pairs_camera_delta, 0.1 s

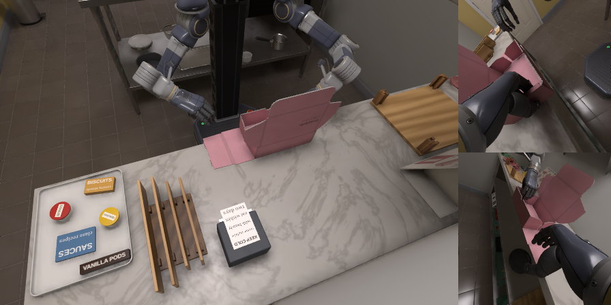R -102 -134 901, 23 54 81, 94 9 -33, 52, tips 15 14 124, 21 78 125, 4 84 125, -12 84 122, -27 89 109. L 276 -146 960, 3 54 84, 97 -22 11, 4, tips 15 -40 123, 20 -59 124, 4 -58 123, -12 -58 120, -27 -57 109. Base. Camera 1567, 3 -55 -83

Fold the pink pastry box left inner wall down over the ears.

R: position x=-5 y=+0 z=+24 rotation rx=-12.0 ry=-7.1 rz=-5.9 grip=-6 thumb thumb_x=+0 thumb_y=+3 thumb_z=+0 index index_x=+0 index_y=-2 index_z=+0 middle middle_x=+0 middle_y=-5 middle_z=+0 ring ring_x=+0 ring_y=-5 ring_z=+0 little little_x=+0 little_y=-7 little_z=+1 | L: position x=+1 y=+1 z=+1 grip=-4 thumb thumb_x=+0 thumb_y=-19 thumb_z=-8 index index_x=+0 index_y=+14 index_z=-5 middle middle_x=+0 middle_y=+10 middle_z=-5 ring ring_x=+0 ring_y=+1 ring_z=+0 little little_x=+0 little_y=+0 little_z=+0 | base forward=+0 left=+0 turn_left=+0.0
